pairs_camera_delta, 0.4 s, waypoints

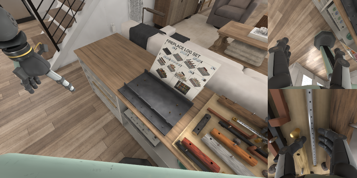R 760 280 659, 5 57 82, 74 -57 35, 34, tips 0 -27 145, 23 24 146, 0 25 146, -23 25 147. L -315 -8 444, 0 61 79, 100 7 -5, 126, tips 0 76 145, 23 -74 147, 0 -74 147, -23 -74 147. Base. Camera 731, 0 -61 -80

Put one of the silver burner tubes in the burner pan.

R: position x=+1 y=+4 z=+7 rotation rx=+0.3 ry=+0.1 rz=-0.1 grip=-7 thumb thumb_x=+0 thumb_y=+1 thumb_z=+0 index index_x=+0 index_y=-1 index_z=+0 middle middle_x=+0 middle_y=-4 middle_z=+0 ring ring_x=+0 ring_y=-3 ring_z=+0 | L: position x=+0 y=+0 z=+0 rotation rx=+0.1 ry=+0.1 rz=+0.0 | base forward=+0 left=+1 turn_left=+0.0
